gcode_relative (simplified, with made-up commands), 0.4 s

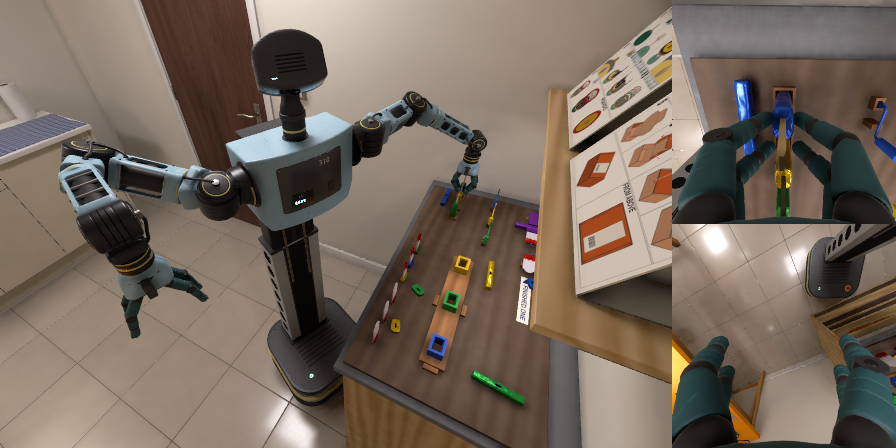R 223 -429 1197, 0 0 -100, 0 100 0, 112, tips 19 -66 131, 19 66 131, -19 66 131, -19 -66 131. L 150 725 941, 0 0 -100, 91 42 0, 19, tips 19 16 131, 19 -18 131, -19 -17 131, -19 17 131. Base. Camera 725 -353 1725, -62 43 -66, 60 80 -3

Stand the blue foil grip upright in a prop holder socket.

T2 G91 G1 X-0.1 Y0.4 Z0.7 A0.0 B0.0 C0.0 S0.4
T2 M100 (thumb) 0.0 -12.9 -6.8
T2 M100 (index) 0.0 22.2 -11.0
T2 M100 (middle) 0.0 21.3 -11.1
T2 M100 (ring) 0.0 -21.3 -11.1
